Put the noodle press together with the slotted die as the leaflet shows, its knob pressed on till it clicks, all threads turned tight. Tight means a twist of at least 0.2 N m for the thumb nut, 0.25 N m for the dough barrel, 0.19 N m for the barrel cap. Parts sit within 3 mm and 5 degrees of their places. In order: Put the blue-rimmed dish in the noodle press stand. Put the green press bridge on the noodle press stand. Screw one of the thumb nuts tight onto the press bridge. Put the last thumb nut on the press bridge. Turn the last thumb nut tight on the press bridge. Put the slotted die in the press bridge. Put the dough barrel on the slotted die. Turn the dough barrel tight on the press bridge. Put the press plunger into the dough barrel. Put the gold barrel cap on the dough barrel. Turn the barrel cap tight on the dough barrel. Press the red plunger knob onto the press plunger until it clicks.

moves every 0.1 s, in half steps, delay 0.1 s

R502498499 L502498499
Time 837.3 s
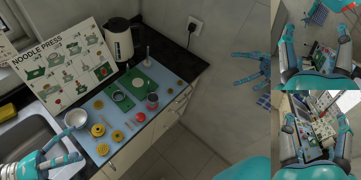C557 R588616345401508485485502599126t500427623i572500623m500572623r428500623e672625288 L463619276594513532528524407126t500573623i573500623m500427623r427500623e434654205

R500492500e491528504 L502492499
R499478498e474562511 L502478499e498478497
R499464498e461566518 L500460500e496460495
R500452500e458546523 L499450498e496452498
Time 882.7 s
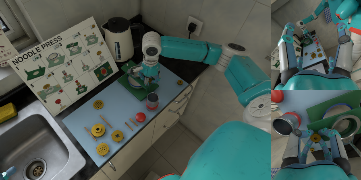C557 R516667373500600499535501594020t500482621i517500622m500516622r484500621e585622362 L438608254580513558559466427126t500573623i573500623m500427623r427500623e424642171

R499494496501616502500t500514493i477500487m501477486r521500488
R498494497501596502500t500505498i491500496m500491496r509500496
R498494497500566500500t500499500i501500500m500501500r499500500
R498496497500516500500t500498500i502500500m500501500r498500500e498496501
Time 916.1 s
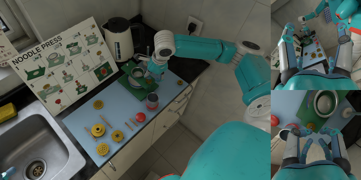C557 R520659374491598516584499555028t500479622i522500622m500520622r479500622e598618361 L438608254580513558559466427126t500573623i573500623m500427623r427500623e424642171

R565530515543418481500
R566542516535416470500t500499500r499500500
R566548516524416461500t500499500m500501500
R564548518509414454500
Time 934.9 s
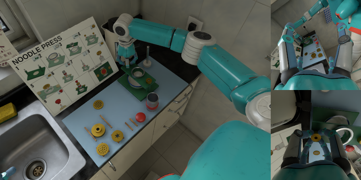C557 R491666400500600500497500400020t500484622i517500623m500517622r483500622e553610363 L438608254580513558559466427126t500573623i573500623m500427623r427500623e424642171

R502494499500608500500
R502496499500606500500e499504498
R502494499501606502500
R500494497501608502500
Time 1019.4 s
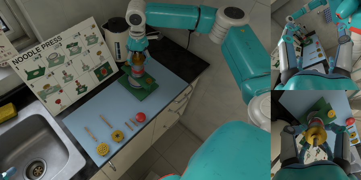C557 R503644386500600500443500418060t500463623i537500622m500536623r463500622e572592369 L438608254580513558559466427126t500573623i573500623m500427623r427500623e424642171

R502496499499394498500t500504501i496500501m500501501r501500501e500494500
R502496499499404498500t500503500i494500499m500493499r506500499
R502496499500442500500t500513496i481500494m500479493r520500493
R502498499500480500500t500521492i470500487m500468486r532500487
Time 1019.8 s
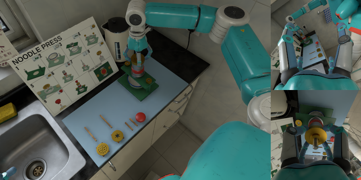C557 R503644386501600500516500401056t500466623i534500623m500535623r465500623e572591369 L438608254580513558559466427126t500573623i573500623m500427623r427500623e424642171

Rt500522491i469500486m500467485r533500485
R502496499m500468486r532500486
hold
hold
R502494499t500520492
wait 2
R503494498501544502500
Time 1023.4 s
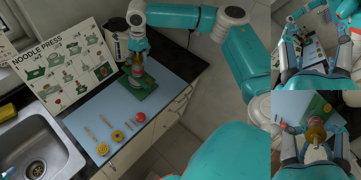C557 R503644386500600500577500563060t500463623i536500623m500536623r463500623e572591369 L438608254580513558559466427126t500573623i573500623m500427623r427500623e424642171

R502496499499394498500t500499500i502500500r499500500
R502496499498394501500m500501500
R502496499498394501500t500499500e503496500
R502496499499394498500m500501500r499500500
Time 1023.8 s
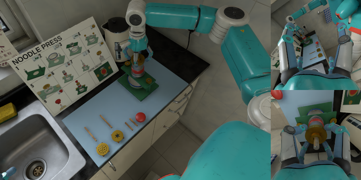C557 R503644386500600500509500600062t500462623i538500623m500538623r462500623e572592369 L438608254580513558559466427126t500573623i573500623m500427623r427500623e424642171

R500496497499394498500
R500498497499394498500
R502498499498392501500
R502496499498394501500
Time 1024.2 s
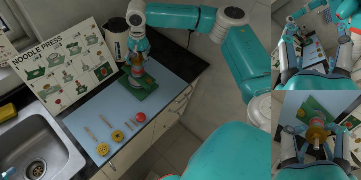C557 R503644386501600500434500575064t500462623i538500623m500538623r461500623e572591369 L438608254580513558559466427126t500573623i573500623m500427623r427500623e424642171

R502496499499394498500e500494500
R502496499499394498500
R500496500499394498500
R503498500500394500500
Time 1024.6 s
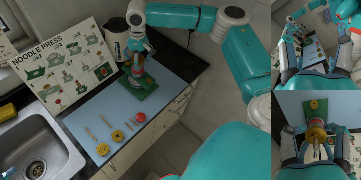C557 R503644386500600500401500515064t500462623i538500623m500538623r461500623e572591369 L438608254580513558559466427126t500573623i573500623m500427623r427500623e424642171

R502498499500394500500
R502496499499394498500
R500496497499394498500e496494501
R502498499497394500500
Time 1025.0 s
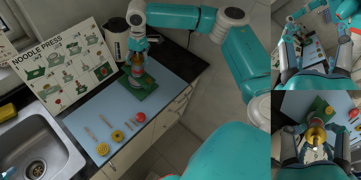C557 R503644386500600500427500432064t500462623i538500623m500538623r461500623e572592369 L438608254580513558559466427126t500573623i573500623m500427623r427500623e424642171

R502496499497394500500t500504500i496500500m500496500r504500500
R502498499500394500500m500495500r505500500
R500498500500400500500t500504500
R502498499500436500500t500504500i496500500m500495500r501500500
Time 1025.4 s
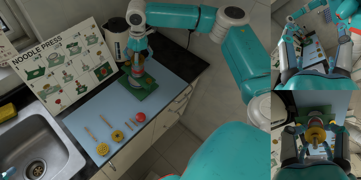C557 R503644386500600500497500400059t500464623i536500623m500536623r464500623e572591369 L438608254580513558559466427126t500573623i573500623m500427623r427500623e424642171

Rt500499500i496500500m500500501r499500500
R502496499m500501500
Rt500505499i494500499m500492498r508500499
R500496497500508500500t500515496i481500494m500479493r521500494
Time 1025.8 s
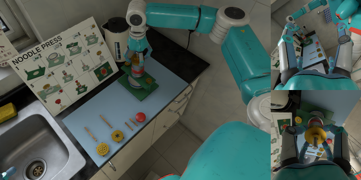C557 R503644386500600500525500403057t500464623i534500623m500535624r464500623e572592369 L438608254580513558559466427126t500573623i573500623m500427623r427500623e424642171

R500498497500544500500t500523492i470500487m500468486r532500487
R502498499501584502500t500524491i468500485m500468485r533500486e498494501
R502496499501602502500r532500486
R502496499501606502500
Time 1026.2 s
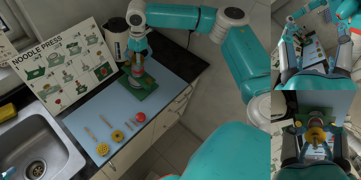C557 R503644386500600500493500400052t500467623i532500622m500532623r466500622e572591369 L438608254580513558559466427126t500573623i573500623m500427623r427500623e424642171

R502496499500606500500
R502496499500606500500
R502496499503608500500
R502496499503606500500e500496500
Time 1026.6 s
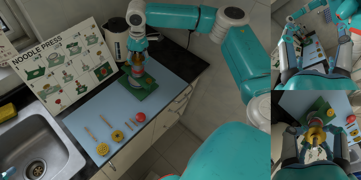C557 R503644386500600499424500435052t500467623i532500622m500532623r466500622e572592369 L438608254580513558559466427126t500573623i573500623m500427623r427500623e424642171

R502496499501606502500
R502496499501606502500
R502496499503606500500
R502496499502608499500e500494500
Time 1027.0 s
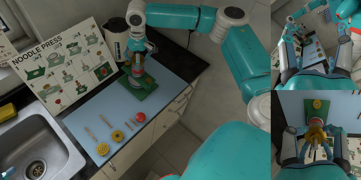C557 R503644386500600500400500510052t500467623i532500622m500532623r466500623e572592369 L438608254580513558559466427126t500573623i573500623m500427623r427500623e424642171

R502496499501606502500
R502496499501606502500
R502496499503606500500
R502498499503608500500
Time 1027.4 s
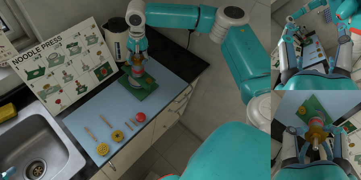C557 R503644386500600500438500578052t500467623i532500622m500532623r466500623e572591369 L438608254580513558559466427126t500573623i573500623m500427623r427500623e424642171

R503498498503606500500
R503496498501606502500e498494501
R503498498500606500500
R503498498502606499500
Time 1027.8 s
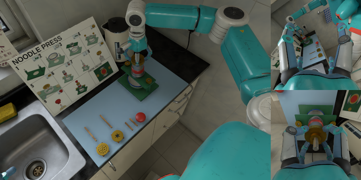C557 R503644386500600500513500599052t500467623i532500622m500532623r466500623e572591369 L438608254580513558559466427126t500573623i573500623m500427623r427500623e424642171

R503496498503606500500
R503496498503606500500t500517494i476500491m501475491r525500491
R503498498501606502500t500506498i491500498m500491498r509500498
R503498498500594500500t500499500i501500500m500501500r499500500e500498500
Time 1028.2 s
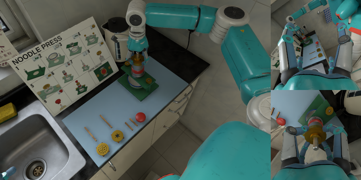C557 R503645387500600500580500560052t500467623i532500622m500532623r466500623e572591369 L438608254580513558559466427126t500573623i573500623m500427623r427500623e424642171

R502498496500518500500t500498500i502500500m500502500r498500500
R500498497499438498500t500497500i502500500m500503500r497500500
R502498499499400498500t500497500i502500500m500503500r497500500
R502496499500394500500
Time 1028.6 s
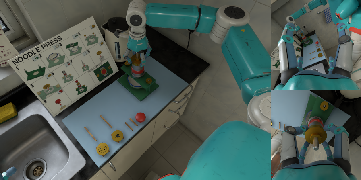C557 R503645386500600500592500538057t500464623i535500623m500535623r464500623e572591369 L438608254580513558559466427126t500573623i573500623m500427623r427500623e424642171

R502496499500394500500i501500500
R502496499499394498500e500494500
R500498497499394498500
R499496498497394500500
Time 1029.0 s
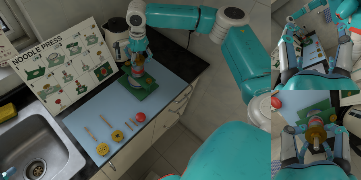C557 R503645386500600500528500596062t500462623i537500623m500537623r462500623e572591369 L438608254580513558559466427126t500573623i573500623m500427623r427500623e424642171

R502498499497394500500i502500500m500501500
R502498499500394500500m500502500
R502498499500394500500t500499500r499500500
R502498499499394498500e500494500
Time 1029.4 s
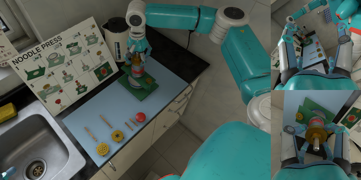C557 R503645386500600500459500591062t500462623i537500623m500537623r462500623e572592369 L438608254580513558559466427126t500573623i573500623m500427623r427500623e424642171

R502498499499394498500
R502496499497394500500
R502496499497394500500
R502498499500394500500
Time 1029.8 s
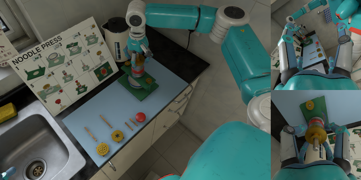C557 R503645386500600500403500525064t500461623i538500623m500539623r461500623e572591369 L438608254580513558559466427126t500573623i573500623m500427623r427500623e424642171

R502498499500394500500
R502498499499394498500
R502496499499394498500e496494501
R499496498500394500500
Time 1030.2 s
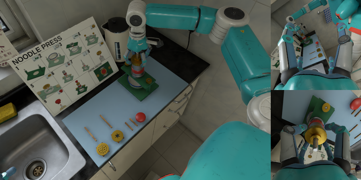C557 R503645386500600500415500448064t500461623i538500623m500539623r461500623e572592369 L438608254580513558559466427126t500573623i573500623m500427623r427500623e424642171

R500496497498394501500
R502498499497394500500t500504500i496500500m500496500r504500500
R503498500499394498500m500495500r505500500
R502498499500402500500t500504500i495500500
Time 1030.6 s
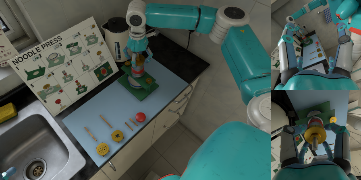C557 R503645386500600500468500405064t500461623i538500623m500539623r461500623e572592369 L438608254580513558559466427126t500573623i573500623m500427623r427500623e424642171

R500498497500438500500t500504500i495500500m500495500r505500500
R502496499500478500500t500499500i501500500m500495500r499500500
Rt500500501i499500500m500499500r501500500
Rt500509498i487500497m500488497r513500497
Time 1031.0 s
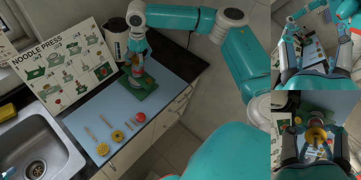C557 R503645386500600500525500403056t500465623i534500623m500534623r465500623e572592369 L438608254580513558559466427126t500573623i573500623m500427623r427500623e424642171

R502496499500504500500t500519494i474500491m500475490r526500491
R502498499500528500500t500524490i467500485m500467484r533500485
R502496499501558502500t500523491e498492501
R502496499501588502500
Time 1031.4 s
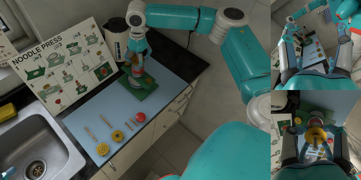C557 R503645386500600500517500401052t500466623i532500623m500532623r467500623e572592369 L438608254580513558559466427126t500573623i573500623m500427623r427500623e424642171

R502496499503608500500
R502496499503618500500m500469485
R502496499501620502500
R502496499501618502500
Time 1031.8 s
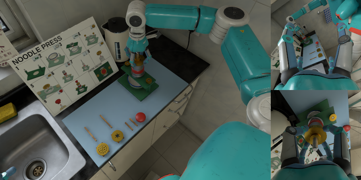C557 R503645386500600500444500417052t500467623i532500623m500532622r467500622e572592369 L438608254580513558559466427126t500573623i573500623m500427623r427500623e424642171

R502496499501618502500e496496501
R502496499501618502500
R502496499501620502500
R502496499502620499500
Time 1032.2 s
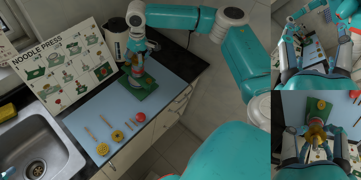C557 R503645386500600500400500491052t500467623i532500622m500532622r467500622e572592369 L438608254580513558559466427126t500573623i573500623m500427623r427500623e424642171

R502496499502618499500e496494501
R502496499503618500500
R503496498503616500500
R503496498501598502500
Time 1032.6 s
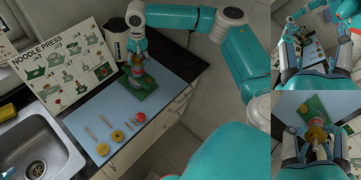C557 R503645386500600500430500572052t500467623i532500622m500532622r467500622e571591369 L438608254580513558559466427126t500573623i573500623m500427623r427500623e424643171

R503496498501578502500
R503496498503566500500
R500496497502556499500
R500496497500552500500
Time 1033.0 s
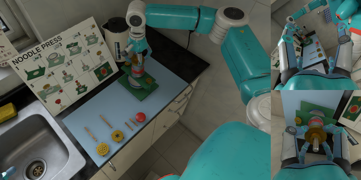C557 R503645386500600500487500599052t500467623i532500622m500532622r467500622e572592369 L438608254580513558559466427126t500573623i573500623m500427623r427500623e424643171

R502496496500552500500
R502496496502554499500e500490500
R500496497502554499500
R500496497501552502500
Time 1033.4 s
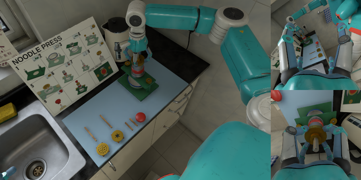C557 R503645386500600500527500596052t500467623i532500622m500532622r467500622e572592369 L438608254580513558559466427126t500573623i573500623m500427623r427500623e424642171

R500496497501552502500
R500496497502552499500
R500496497502552499500
R500496497500554500500
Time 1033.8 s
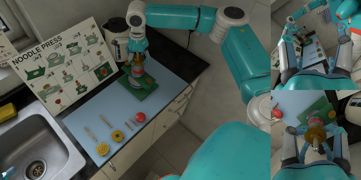C557 R503645386500600500562500578052t500467623i532500622m500532622r467500622e572591369 L438608254580513558559466427126t500573623i573500623m500427623r427500623e424642171

R500496497501554502500i469501486m500469486r532501486
R500496497503554500500i469501486r532501486
R500496497502550499500i469501486r532501486
R502496499500494500500i469501486r532501486
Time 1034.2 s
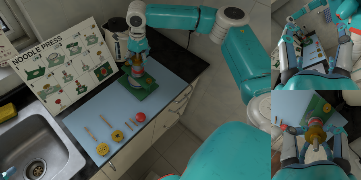C557 R503645386500600500585500552052t500467623i532500622m500532623r467500622e572592369 L438608254580513558559466427126t500573623i573500623m500427623r427500623e424642171

Ri469502486r532502486
R500496497500488500500i469502486r532502486
Ri469502486r532502486
Ri469502486r532502486
Rt500518494i474501490m500474490r526501490
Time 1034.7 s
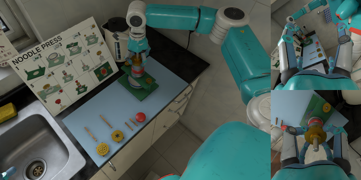C557 R503645386500600500587500550052t500467623i533500623m500532623r467500623e572592369 L438608254580513558559466427126t500573623i573500623m500427623r427500623e424642171

Rt500507498i490501497m500489497r511501497
Rt500499500i501500500m500501500r499500500
R502494499t500498500i502500500m500502500r498500500
R502494499t500497500i502500500m500503500r497500500
R502494499t500496500i503500500m500503500r496500500
R502492499t500495500i506500500m500506500r496500500
R502484496503496500500t500497500i505500500m500504500r496500500
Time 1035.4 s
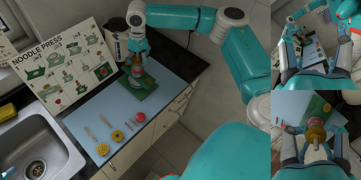C557 R503645386500600500586500551058t500464623i535500623m500536623r464500623e572592369 L438608254580513558559466427126t500573623i573500623m500427623r427500623e424642171

R503474493506490505500i502500500m500502500r498500500
R504468482517480513500
R505466466527472520500
R508478450535464524500t500504500i493500499m500493499r507500499
